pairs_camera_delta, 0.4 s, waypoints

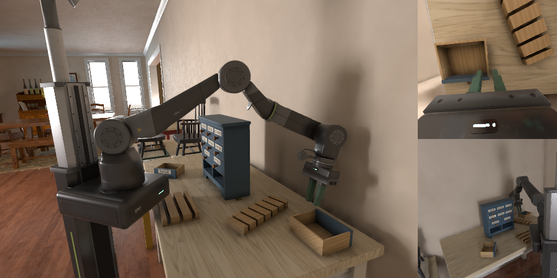R 352 206 767, -19 97 13, -32 -19 93, 24. Base. Camera 1252, -4 -98 -21

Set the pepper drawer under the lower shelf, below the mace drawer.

position x=-1 y=+47 z=+10 rotation rx=+0.0 ry=-0.1 rz=-0.2 | base forward=+0 left=+0 turn_left=+0.0
